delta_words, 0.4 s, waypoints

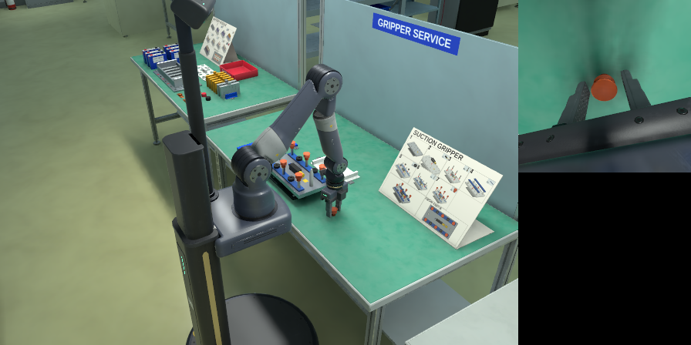R 237 1120 1443, 0 100 0, 73 0 68, 46. Base. Camera 1140, -3 54 84, 100 5 0

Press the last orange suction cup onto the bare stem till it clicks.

R right 0 close 40 B500500500
